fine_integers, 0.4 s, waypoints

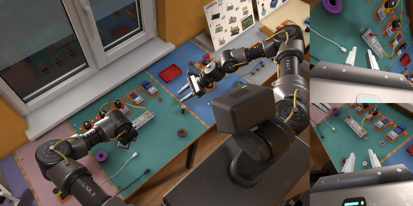R 508 -266 162, 34 63 -70, 88 -48 1, 40. L 522 69 130, 37 -14 -92, 53 -78 33, 30. Base. Camera 32 243 1130, 46 -33 -83, -64 -77 -5
50751,-26640,16162,-22194,-13231,-9364,3981,52246,6948,13034,27076,8914,4644,2981,0,0,0

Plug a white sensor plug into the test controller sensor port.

50738,-26649,16133,-22195,-13232,-9362,3981,50508,7597,12655,24298,13001,179,2981,8,-1,2
